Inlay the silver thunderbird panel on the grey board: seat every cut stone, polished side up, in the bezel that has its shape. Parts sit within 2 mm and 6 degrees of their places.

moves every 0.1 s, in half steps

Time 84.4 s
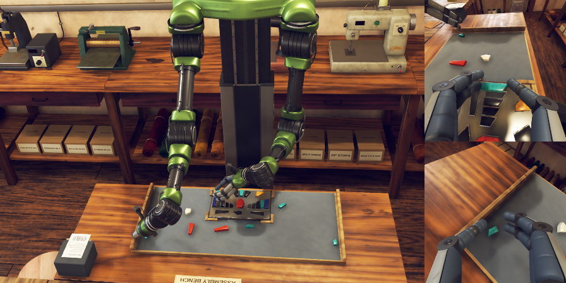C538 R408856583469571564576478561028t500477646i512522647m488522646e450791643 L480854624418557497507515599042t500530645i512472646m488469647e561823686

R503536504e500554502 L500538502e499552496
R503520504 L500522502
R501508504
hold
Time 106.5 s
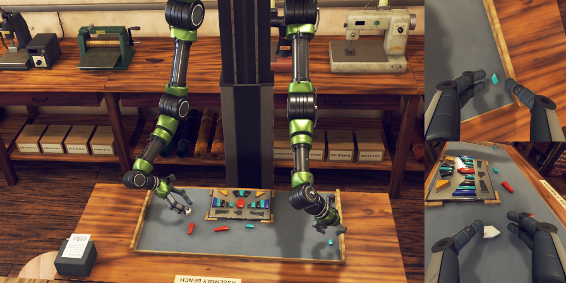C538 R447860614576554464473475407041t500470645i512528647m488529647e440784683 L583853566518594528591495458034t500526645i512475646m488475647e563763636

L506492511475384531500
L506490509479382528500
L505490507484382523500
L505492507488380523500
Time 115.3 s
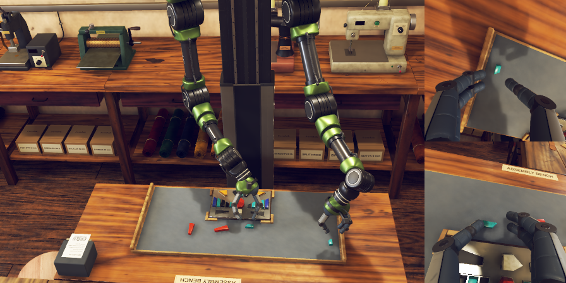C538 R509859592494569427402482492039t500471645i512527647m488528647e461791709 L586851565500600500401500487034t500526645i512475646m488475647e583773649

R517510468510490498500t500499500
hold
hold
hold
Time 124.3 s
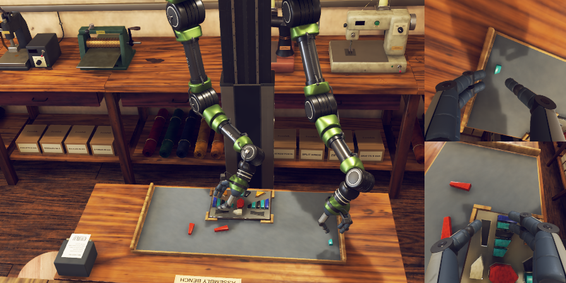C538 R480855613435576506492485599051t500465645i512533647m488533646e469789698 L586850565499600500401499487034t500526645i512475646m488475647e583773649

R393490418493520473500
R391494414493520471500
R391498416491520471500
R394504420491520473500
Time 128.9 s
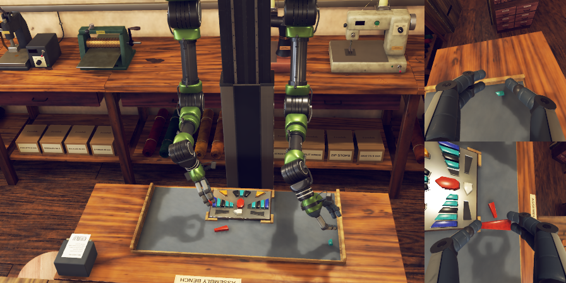C538 R474839602538581456488457410046t500468645i512528646m488534647e457790697 L585840565570571494472520406034t500526645i512475646m488475647e564785670

R529492537539616479500
R532494531535616481500
R533494524530618484500
R532494521523620484500
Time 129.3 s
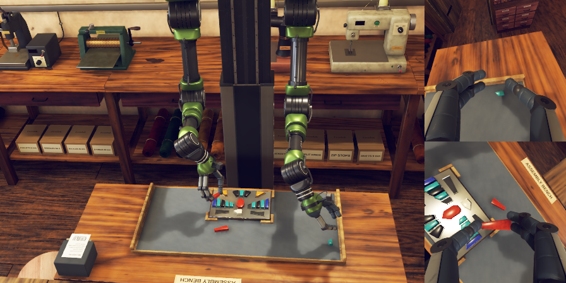C538 R478838607517587454431478431046t500468645i512528646m488534647e459791707 L585840565570571494472520406034t500526645i512475646m488475647e564785670

R532494519517618483500
R530496519511608482500
R526496520505590483500
R517498515502560487500
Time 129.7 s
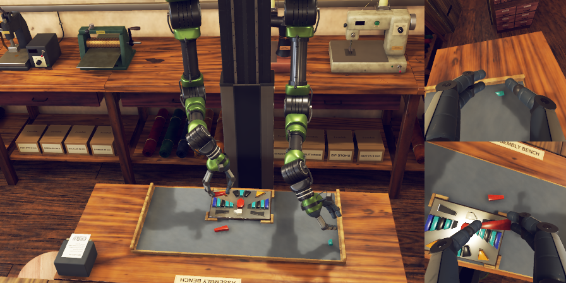C538 R483838609497590457402489483046t500468645i512528646m488534647e458791716 L585840565570571494472520406034t500526645i512475646m488475647e564785670

R508498509501532492500
hold
R500498502500504498500
hold
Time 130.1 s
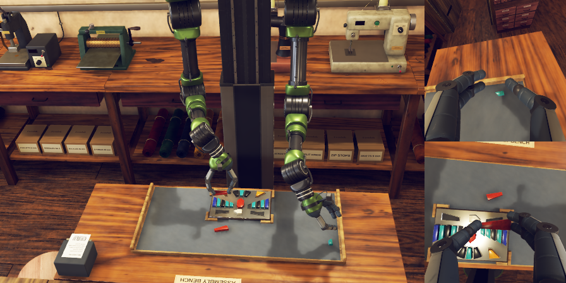C538 R484838610494591458400492497046t500468645i512528646m488534647e458791719 L585840565570571494472520406034t500526645i512475646m488475647e564785670

hold
L500498502
hold
R498500502 L500500502
R498508502e500510498 L500508502e500508498
R498524502e500526498 L500524502e500524498
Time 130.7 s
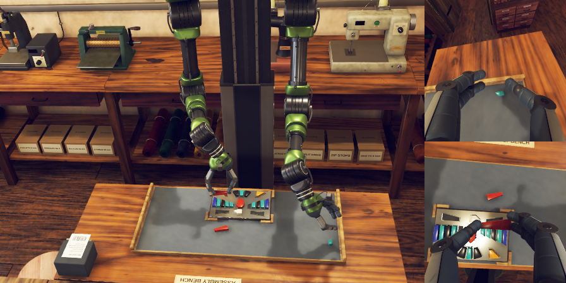C538 R484838610495591458400493497046t500468645i512528646m488534647e458791719 L585840565570571494472520406034t500526645i512475646m488475647e564785670

R500542502e500542498 L500542502e500540498
R500558502e500552498 L500558502e499550496
R500564502e500556498 L500562502e499554496
R500564502e500556498 L500562502e499556496
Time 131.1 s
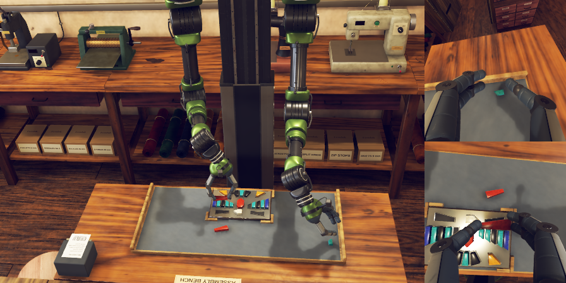C538 R484846610494591458400493497046t500468645i512528646m488534647e458799719 L585849565570571494472520406034t500526645i512475646m488475647e564793670

R500558502e500556498 L500558502e500556498
R500554502e500556498 L498554502e500556498
R500546502e500556498 L498546502e500556500
R500530502e500546498 L498530502e500546500
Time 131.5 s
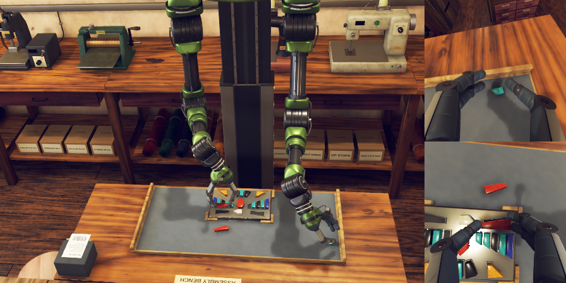C538 R484856610494591458400493497046t500468645i512528646m488534647e458808719 L585858565570571494472520406034t500526645i512475646m488475647e564802670

hold
hold
L500500502
hold
hold
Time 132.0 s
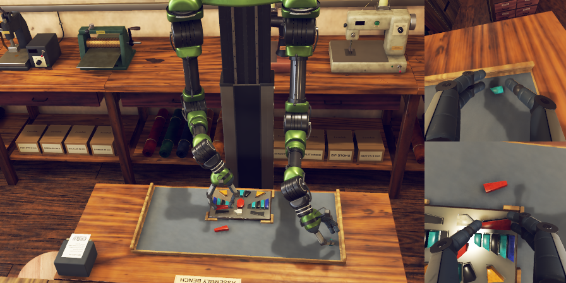C538 R484858610494591458400493497046t500468645i512528646m488534647e458811719 L585860565570571494472520406034t500526645i512475646m488475647e564805670

R500508502 L499510504498506500500
R500518502500502500500 L497522507498512500500
R500526502 L497532507
R500526502t500502500m500496499 L499534504t500497500i500504500m500505500
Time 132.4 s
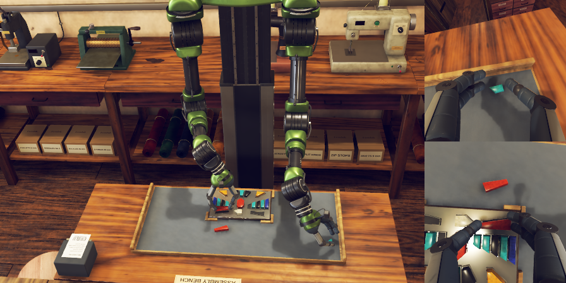C538 R484860610494591458400493498046t500468645i512528646m488534647e458811719 L585863566570571491468519407034t500526645i512475646m488475647e564806672

R500522502t500501500m500499500 L500528502t500496500i500505500
R500516502t500499500i500501500m500501500 L500520502500502500500m500506500
Rt500498500i500503500m500502500 Lt500496501i500505500m500504500
Rt500497500i500504500m500503500 Lt500496501m500503500
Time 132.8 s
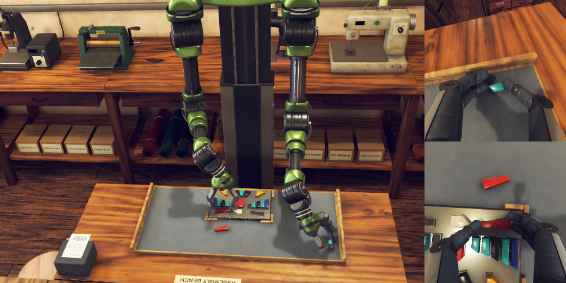C538 R484863610494591458400493498048t500467645i512529646m488535647e458811719 L585866565570571489467519407025t500522645i512480646m488480647e564806672

Ri500503500 Lt500499500i500501500m500503499
Rm500501500 Lt500498499i500501500m500504499
Rt500498500m500499500
Rt500497500m500498500 Lt500496499i500502499m500505499
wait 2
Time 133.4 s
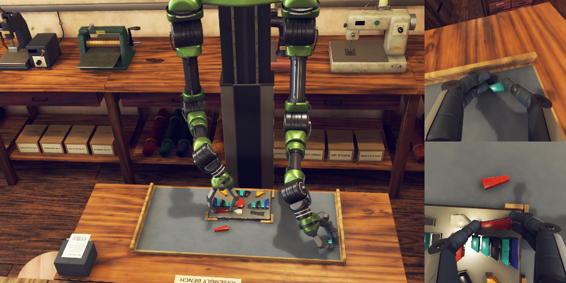C538 R484863610494591458400493498052t500465645i512532646m488536647e458811719 L585866565570571489467519408021t500520645i512484646m488481647e564806672

R500486500 L501482504504502497500i500501500
R498472498t500498500 L503460504510506490500
R486458492i500502500 L504444499529520472500
R468456483t500497500i500506500m500503500 L504444499549536455500
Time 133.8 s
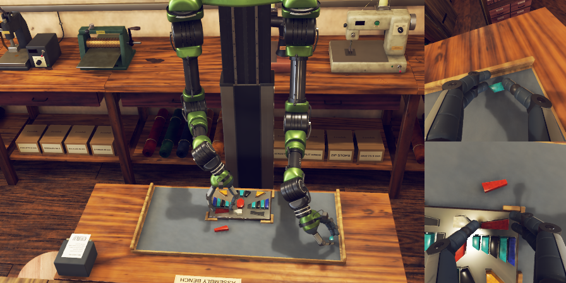C538 R483859609494591458400493498054t500463645i512533646m488535647e458811718 L586860566575565491463530412020t500520645i512484646m488481647e564806671

R442462470 L504454499566548439500
R421472458 L504462499575556429500
R409476449 L506468497578558427500
R405476446i500501501 L506474497580558424500
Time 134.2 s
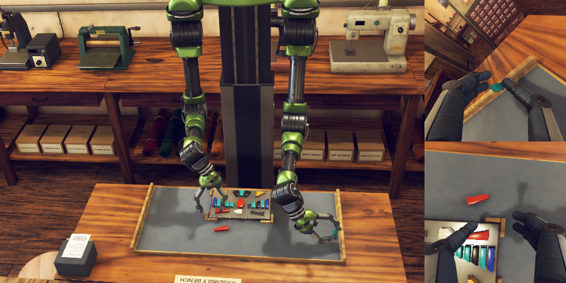C538 R471854602494591458400493498060t500461645i512537646m488538647e459811713 L587854565592537486462575446020t500520645i512484646m488481647e561803666

R407476448 L506478499580558426500
R410476451 L504480497580560428500
R421482458 L497482494583560434500
R432486464 L488486488588560439500
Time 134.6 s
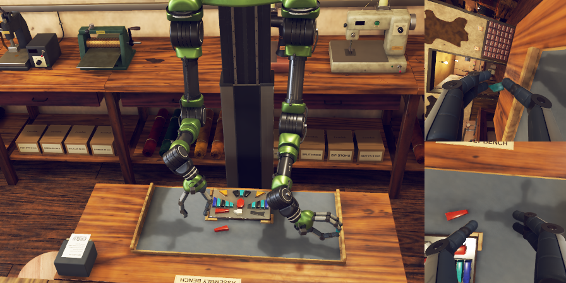C538 R457851594495591458400493498060t500461645i512538647m488538647e457811703 L587850564593510465488599496020t500520645i512484646m488481647e559803664

R457492477 L476490478594558446500
R477496488 L468494471599556451500
L464496468599554453500
L462498468602554455500
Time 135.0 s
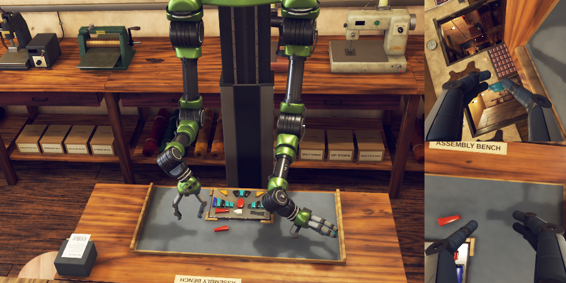C538 R452850592494591458400493498060t500461645i512538647m488538647e456810699 L582849558581511442522586547020t500520645i512484646m488481647e557801662

L460496469602554457500
L460496471604554457500
L462496470604552459500
L463496474605552461500
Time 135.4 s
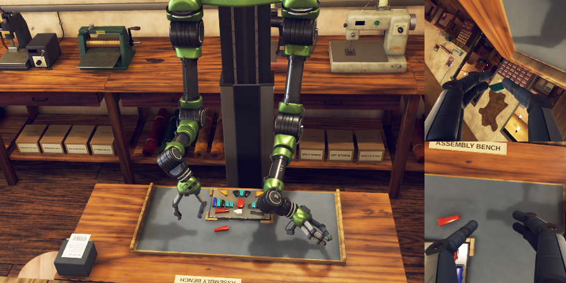C538 R452850592494591458400493498060t500461645i512538647m488538647e456810699 L575849553566531431557540572020t500520645i512484646m488481647e554798658

L468494490608546466500
L476494511613540473500
L481492528616534479500
L484492537619528482500
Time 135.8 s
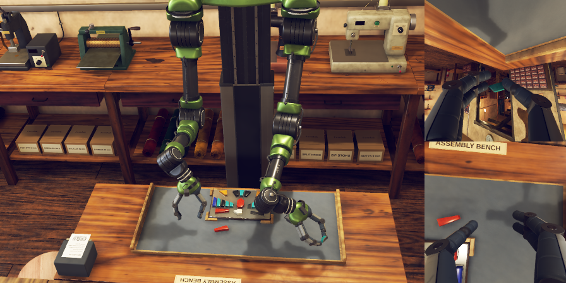C538 R452850592494591458400493498060t500461645i512538647m488538647e456810699 L571849554558561446575485564020t500520645i512484646m488481647e552795653

L486492545620526488500
L489494551621526494500
L491494561621526504500
L493494572621524515500
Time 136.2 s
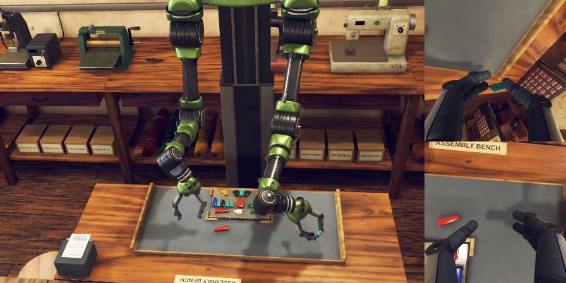C538 R452850592494591458400493498060t500461645i512538647m488538647e456810699 L569849563555583487582450530020t500520645i512484646m488481647e549789645

L494494578618522525500
R501498504 L493494583614520536500
L494496580609518551500
L494500576598514567500
